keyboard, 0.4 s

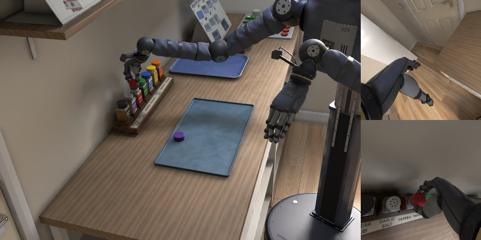R -265 853 1655, 0 100 0, -65 0 76, 36, tips 15 23 124, 24 74 125, 5 74 125, -10 42 56, -22 42 51. L 241 677 980, 0 100 0, 72 0 70, 96, tips 15 12 123, 21 -106 124, 4 -106 125, -13 -107 122, -28 -104 102. Base. Camera 1882, -4 54 84, 100 7 0

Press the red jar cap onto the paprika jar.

R> a1 f16 x15 thumb 1 0 0 index -1 0 -1 ring 0 1 0
